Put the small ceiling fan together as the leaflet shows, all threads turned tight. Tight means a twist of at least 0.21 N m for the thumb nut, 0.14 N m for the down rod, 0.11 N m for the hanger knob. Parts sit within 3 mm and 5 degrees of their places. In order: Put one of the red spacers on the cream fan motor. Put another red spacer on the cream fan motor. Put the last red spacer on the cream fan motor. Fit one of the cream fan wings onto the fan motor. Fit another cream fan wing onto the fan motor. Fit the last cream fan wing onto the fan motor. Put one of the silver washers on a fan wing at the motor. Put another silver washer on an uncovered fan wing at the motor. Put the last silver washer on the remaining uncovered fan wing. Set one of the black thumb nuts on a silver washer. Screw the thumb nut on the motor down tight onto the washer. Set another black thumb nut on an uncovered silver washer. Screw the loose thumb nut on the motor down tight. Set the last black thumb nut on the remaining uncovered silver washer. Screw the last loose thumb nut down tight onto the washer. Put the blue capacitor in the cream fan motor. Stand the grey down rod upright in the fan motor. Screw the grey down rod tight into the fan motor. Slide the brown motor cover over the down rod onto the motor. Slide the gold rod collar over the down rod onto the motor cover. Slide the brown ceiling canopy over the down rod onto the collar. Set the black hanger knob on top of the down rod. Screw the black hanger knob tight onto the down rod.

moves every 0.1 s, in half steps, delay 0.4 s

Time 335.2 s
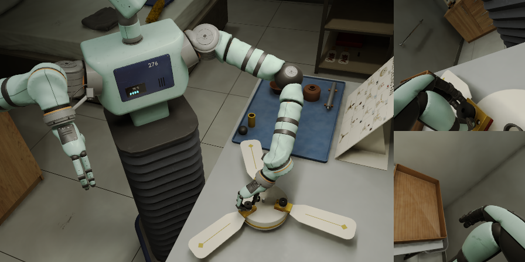C543 R422654387500600500539500408080t513490603i518589604m503590605e344632428 L517762437500600501591499541023t512479604i518442605m503443605e556683504

L497498503500610500500t502478492i499518494m500506498
L497500503500610500500t502479492
L497500503500610498500t502480493i500516495m500505498
L499498504500608498500t501482494i499514496m500503499e440498442
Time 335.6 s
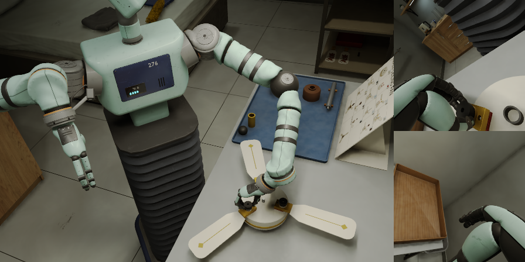C543 R422654387500600500539500408080t513490603i518589604m503590605e344632428 L517762436500600500598500482019t513476604i518444605m504445604e549687494

L499498504500610498500t501484495i499513496m500502499
L498500502500610498500t501485496i499511497m500501500
L498500502500610498500t501487496
L501498504500610498500t501488497i499510497m500501500
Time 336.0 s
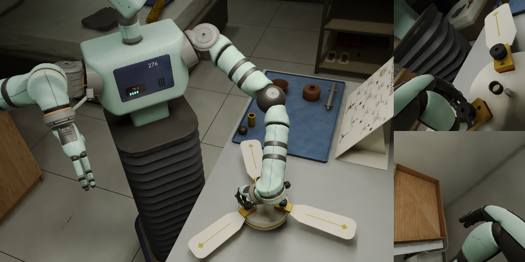C543 R422654387500600500539500408080t513490603i518589604m503590605e344632428 L517762436499600500554500416019t513477604i518445605m503446604e536687480

L501500504500610498500t501489497
L500500502500608498500i499509498e508504506
L498500502500608500500t500493499i500506499m500501500
L498500502500610500500t500499500i500501500m500501500
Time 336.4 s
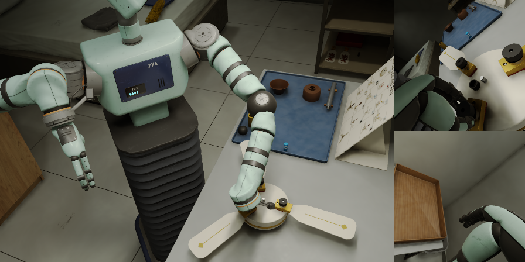C543 R422654387500600500539500408080t513490603i518589604m503590605e344632428 L517762436499600500474500403020t513477604i518444605m503445605e531688476

L500500502498592500500t500501500i500500499m500499500
L500498502498550500500t500502500i500499500m500498500
Lt499502500i500499500m500497500
Lt499503500i500498500m500497500
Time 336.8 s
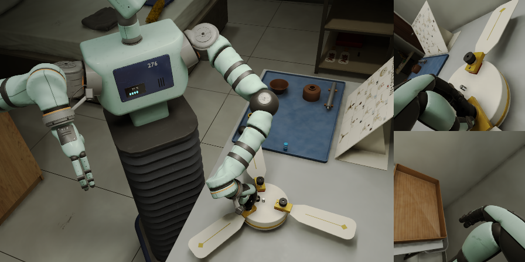C543 R422654387500600500539500408080t513490603i518589604m503590605e344632428 L517762436500600501412500453021t513478604i518443606m503445605e535689480

L498498502t499506500i500495500m500494500
Lt500504500
Lt500503500
hold
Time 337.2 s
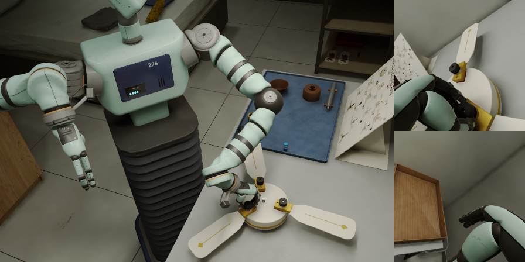C543 R422654387500600500539500408080t513490603i518589604m503590605e344632428 L517762436500600500404500473025t513480604i518442606m503442605e537691483

L500498502500468500500
L500498502500424500500
L500496502500400500500
L500494500500394500500
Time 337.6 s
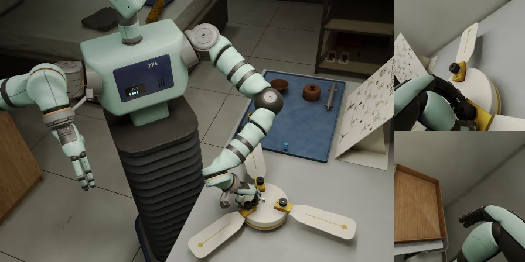C543 R422654387500600500539500408080t513490603i518589604m503590605e344632428 L517762437500600500404500473034t513484604i518437606m503437605e537691483

L500494502500394500500
L501496504500394500500
L501496504500396500500
L501496504500396500500
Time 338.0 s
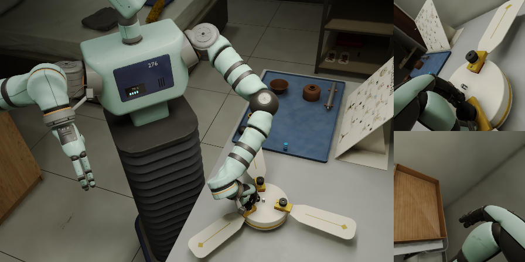C543 R422654387500600500539500408080t513490603i518589604m503590605e344632428 L517762436500600500442500418034t513484604i518437606m503437605e532688476

L501498504500394500500
L500498502498394500500
L500498502498394500500
L501496504498394502500t500499500i500503499e558498557
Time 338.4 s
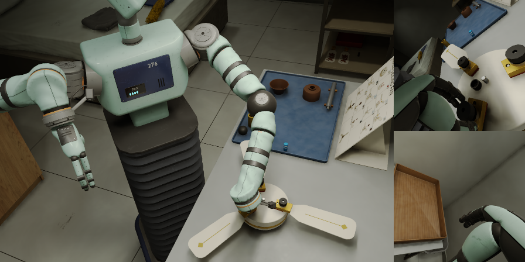C543 R422654387500600500539500408080t513490603i518589604m503590605e344632428 L517762437501600500520500402034t513484604i518437606m503437605e532687476

L501496506498396502500t500495500i500506499m500504500
L501498506498396500500i500506500
L501498504498394500500t500495500m500504500e554492574
L500498502498396500500t500496500i500504500m500504500
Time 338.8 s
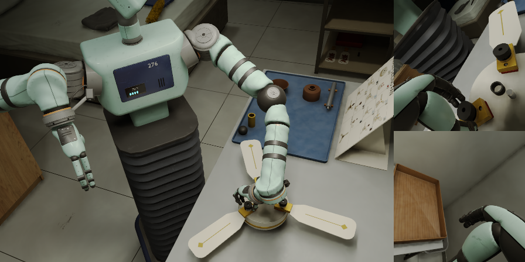C543 R422654387500600500539500408080t513490603i518589604m503590605e344632428 L517762436500600500585500448034t513484604i518438606m503437605e543687486

L498498502498428500500t500496500i499500500m500504500
L497496503498476502500t500495499i499505499m500501500
L498498502498530500500t501487496i499511497m500502499
L498500502500578500500t503478493i500516495m501505498e468516450
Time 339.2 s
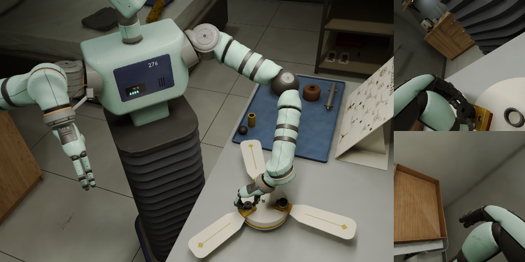C543 R422654387500600500539500408080t513490603i518589604m503590605e344632428 L517762436501600501597499525024t513479604i518442606m503442605e555685502

L498500502500602500500
L497498503500608500500t502479492i500518494m500506498
L497498503500608498500t502480493i499517495
L497500505500608498500t502481493i499516495e434500427
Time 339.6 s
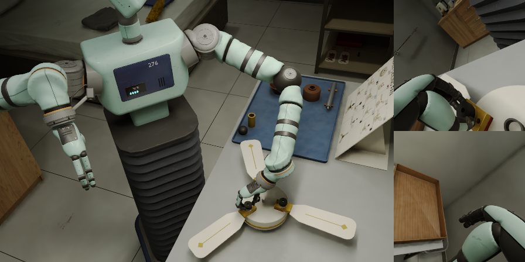C543 R422654387500600500539500408080t513490603i518589604m503590605e344632428 L517762437500600500599500510020t513476604i517443605m503444604e553686499

L499500504500608498500t502483495i499514496m500503499
L499500504500608498500t502484495i499512496m501502499
L499500504500608498500t502486496i499511497m501501500
L501500504500608498500t502488496i499510497
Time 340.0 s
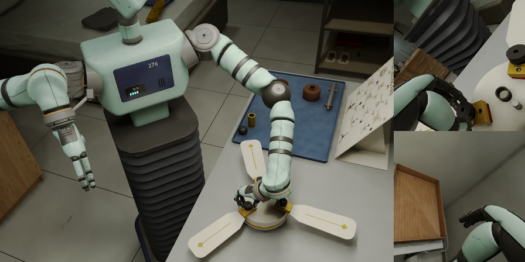C543 R422654387500600500539500408080t513490603i518589604m503590605e344632428 L517762436500600500576500435019t512477604i518444605m503446604e540688484

L501500504500608498500t501488497i499509497m500500501
L501500504500608498500t501489497e492498492
L500500502500608498500t501488497m500501500
L500500502500608500500i499509498m500501499
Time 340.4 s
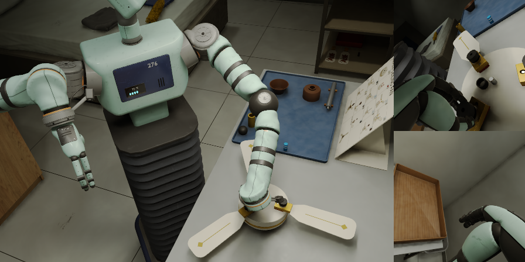C543 R422654387500600500539500408080t513490603i518589604m503590605e344632428 L517762436499600500505500400019t513477604i518444605m504446604e531688476

L500500502500608500500t500495499i500505499
L500500502500606498500t500501500i500501500m501500500
L500498502500576498500t500502500i500499500m500499500
L500498502498532500500t500502500i500499500m500498500
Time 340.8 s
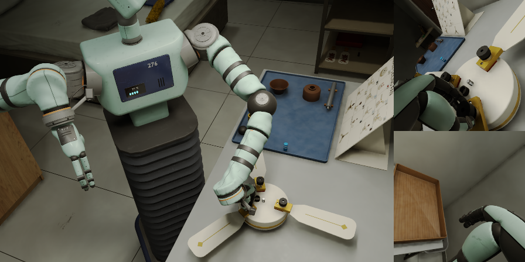C543 R422654387500600500539500408080t513490603i518589604m503590605e344632428 L517762437499600500431500427020t513477604i518444605m504445605e532688477

L500500502498508500500t500502500i500498500m500497500
Lt500504500i500497500m500495500
Lt500506500i500495500m500494501
L498496502t499504500
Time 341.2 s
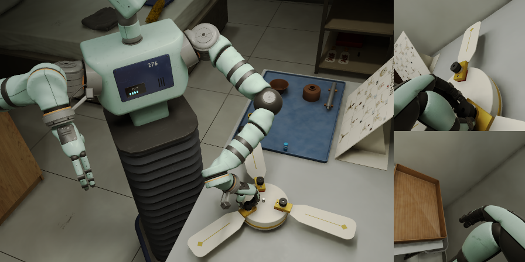C543 R422654387500600500539500408080t513490603i518589604m503590605e344632428 L517762437500600500404500473023t513479604i518442606m504444605e537691483

hold
L498496502m500499500
hold
hold
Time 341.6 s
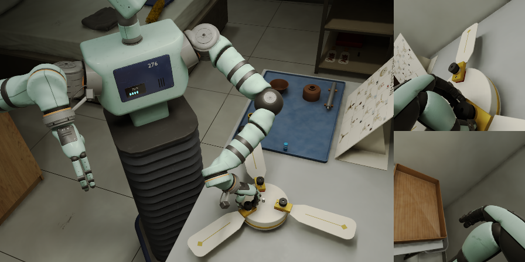C543 R422654387500600500539500408080t513490603i518589604m503590605e344632428 L517763436500600500404500473033t513484604i518438606m504438605e537691483

L500496502500456500500
L500496502500412500500
L498496502500396500500
L498494502500396500500
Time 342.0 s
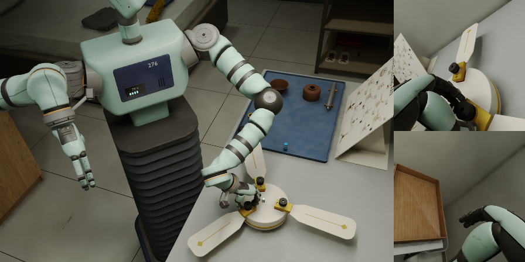C543 R422654387500600500539500408080t513490603i518589604m503590605e344632428 L517763436500600500404500473035t513485604i518437606m504437605e537691483

L500494502500396500500
L500496502500396500500
L501498504498396500500
L501496504498398500500
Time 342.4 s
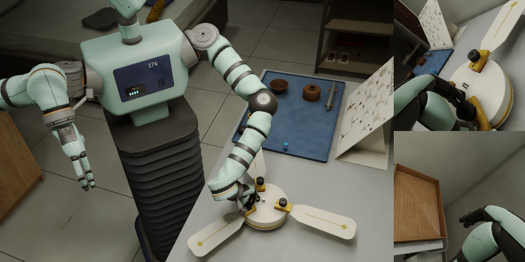C543 R422654387500600500539500408080t513490603i518589604m503590605e344632428 L516762436500600500446500416035t513485604i518437606m504437605e531687476

L503496503500398502500
L501498504500396502500
L501498504498396500500
L501498504498398500500t500498501i500504500m500503500e558498557
